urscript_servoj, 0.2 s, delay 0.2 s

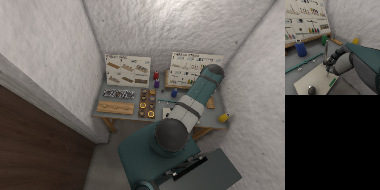R joints 65 84 128 -79 46, 240 -304 130, 52 -10 -85, -17 -99 1, 17, tips 16 31 124, 21 63 125, 4 62 125. Torso joints 917. Base. Camera 1 143 1073, 46 -23 -86, -44 -90 0
servoj([1.1356, 1.4637, 2.2296, -1.3841, 0.7964])
rq_move(210)
set_thumb([0.016, 0.031, 0.124])
set_index([0.021, 0.063, 0.125])
set_middle([0.004, 0.062, 0.125])
set_torso([0.917])
set_base([0.000, 0.000, 0.0000])

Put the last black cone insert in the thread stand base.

servoj([1.1376, 1.5677, 2.1225, -1.3803, 0.7944])
rq_move(250)
set_thumb([0.017, 0.043, 0.121])
set_index([0.021, 0.053, 0.122])
set_middle([0.004, 0.058, 0.123])
set_base([0.000, 0.000, 0.0005])
